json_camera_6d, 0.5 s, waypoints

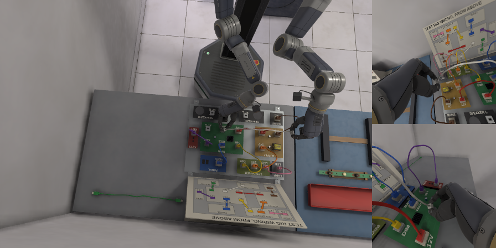R 174 17 1185, -12 80 59, -99 -9 -7, 1, tips 13 34 124, 23 55 126, 6 45 63, -10 43 56, -22 42 51. L 411 32 985, -22 26 94, -13 -96 24, 3, tips 16 -34 124, 16 -58 126, 7 -45 63, -10 -43 56, -22 -42 51. Base. Camera 1206, 1 -24 -97
{"right": {"position": [0.174, 0.017, 1.185], "rotation": [0.007, 0.591, -0.806, -0.993, -0.089, -0.074], "gripper": 0.001, "thumb": [0.013, 0.034, 0.124], "index": [0.023, 0.055, 0.126], "middle": [0.006, 0.045, 0.063], "ring": [-0.010, 0.043, 0.056], "little": [-0.022, 0.042, 0.051]}, "left": {"position": [0.411, 0.032, 0.985], "rotation": [-0.966, 0.069, -0.250, -0.130, -0.963, 0.236], "gripper": 0.003, "thumb": [0.016, -0.034, 0.124], "index": [0.016, -0.058, 0.126], "middle": [0.007, -0.045, 0.063], "ring": [-0.010, -0.043, 0.056], "little": [-0.022, -0.042, 0.051]}, "base": [0.000, 0.000, 0.000]}

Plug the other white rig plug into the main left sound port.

{"right": {"position": [0.175, 0.015, 1.186], "rotation": [0.036, 0.755, -0.655, -0.989, -0.067, -0.131], "gripper": 0.000, "thumb": [0.020, 0.049, 0.119], "index": [0.019, 0.042, 0.120], "middle": [0.006, 0.045, 0.063], "ring": [-0.010, 0.043, 0.056], "little": [-0.022, 0.042, 0.051]}, "left": {"position": [0.411, 0.033, 0.985], "rotation": [-0.966, 0.069, -0.250, -0.130, -0.963, 0.235], "gripper": 0.000, "thumb": [0.017, -0.043, 0.121], "index": [0.018, -0.049, 0.123], "middle": [0.007, -0.045, 0.063], "ring": [-0.010, -0.043, 0.057], "little": [-0.021, -0.042, 0.051]}, "base": [0.000, 0.000, 0.000]}
